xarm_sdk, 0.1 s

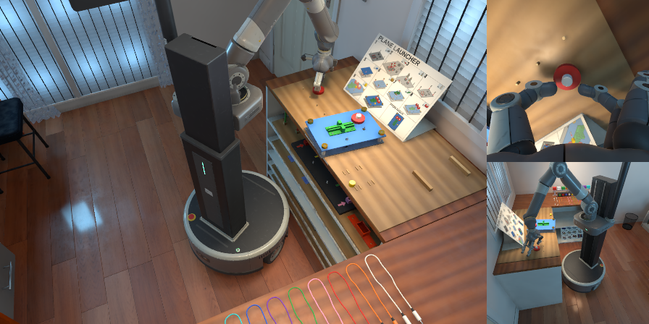R 539 -149 850, 0 0 -100, 96 29 0, 35, tips 0 -31 158, 30 122 160, 0 28 160, -30 125 157. Base. Camera -793 -794 1955, 49 44 -76, 62 -78 -5
arm.set_servo_cartesian([538.6, -149.5, 849.8, -179.9, -0.2, 106.8])
arm.set_gripper_position(196)
arm.move_thumb(0.0, -30.6, 158.2)
arm.move_index(30.3, 121.8, 159.6)
arm.move_middle(0.0, 27.8, 159.9)
arm.move_ring(-30.3, 124.6, 156.7)
base.move(0.0, 0.0, 0.0)

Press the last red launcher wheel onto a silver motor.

arm.set_servo_cartesian([537.7, -149.0, 841.7, -179.9, -0.2, 106.9])
arm.set_gripper_position(200)
arm.move_thumb(0.0, -30.8, 157.6)
arm.move_index(30.3, 125.5, 155.9)
arm.move_middle(0.0, 27.7, 159.7)
arm.move_ring(-30.3, 124.3, 156.8)
base.move(-0.2, 0.0, 0.0)
